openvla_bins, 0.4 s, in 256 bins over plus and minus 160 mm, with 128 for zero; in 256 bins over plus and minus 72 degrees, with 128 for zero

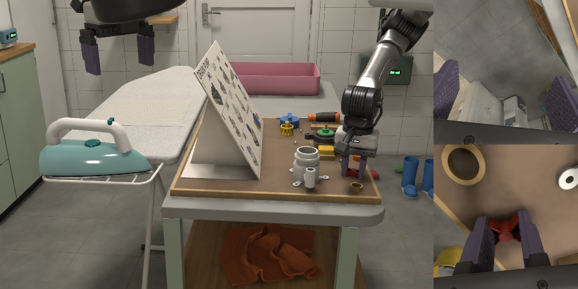R 333 63 1135, 1 93 38, -92 -14 37, 28. L -170 -145 822, 1 93 38, 77 -25 59, 94. Base. Camera 523, -1 -93 -38

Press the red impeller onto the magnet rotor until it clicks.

127 107 125 128 128 128 1 128 128 128 128 128 128 255 128 128 128
